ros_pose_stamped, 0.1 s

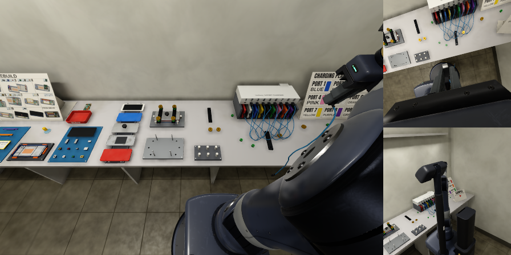R 312 -217 1284, 28 1 -96, 4 -100 0, 15. Base. Head 0 52. Camera 15 153 1541, 61 0 -79, 0 -100 0
pose: {position: {x: 0.3122, y: -0.2175, z: 1.2837}, orientation: {x: -0.990, y: -0.018, z: -0.139, w: 0.002}}
gripper: {position: 0.0150}
base: {forward: 0.0000, left: 0.0000, turn_left: 0.000}
head: {pan: 0.000, tilt: 0.909}

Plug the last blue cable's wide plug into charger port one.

pose: {position: {x: 0.3122, y: -0.2177, z: 1.2840}, orientation: {x: -0.990, y: -0.018, z: -0.139, w: 0.002}}
gripper: {position: 0.0004}
base: {forward: -0.0001, left: -0.0002, turn_left: 0.000}
head: {pan: -0.003, tilt: 0.906}
